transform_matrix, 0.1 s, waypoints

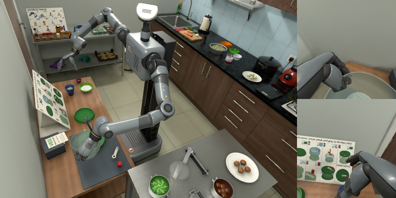R 530 -278 1053, 16 46 -87, 95 -32 1, 96, tips 17 -13 122, 29 106 123, 6 107 125, -18 107 121. L 648 415 974, 31 -31 -90, -71 -70 0, 0, tips 16 -37 122, 24 -48 124, 6 -49 124, -12 -46 121. Base. Camera 697 1022 1892, -45 -60 -66, -86 50 12
right matrix: 0.273 0.948 0.161 0.530 0.827 -0.317 0.464 -0.278 0.491 0.007 -0.871 1.053; gripper: 0.096; thumb: 0.017 -0.013 0.122; index: 0.029 0.106 0.123; middle: 0.006 0.107 0.125; ring: -0.018 0.107 0.121
left matrix: 0.631 -0.712 0.307 0.648 -0.643 -0.702 -0.306 0.415 0.433 -0.004 -0.901 0.974; gripper: 0.000; thumb: 0.016 -0.037 0.122; index: 0.024 -0.048 0.124; middle: 0.006 -0.049 0.124; ring: -0.012 -0.046 0.121
base: 0.000 0.000 0.000

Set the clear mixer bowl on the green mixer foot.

right matrix: 0.273 0.948 0.164 0.529 0.824 -0.318 0.469 -0.278 0.496 0.007 -0.868 1.054
left matrix: 0.625 -0.721 0.299 0.655 -0.649 -0.693 -0.316 0.364 0.435 0.003 -0.900 0.989; thumb: 0.025 -0.081 0.094; index: 0.022 -0.022 0.107; middle: 0.006 -0.033 0.114; ring: -0.012 -0.040 0.117
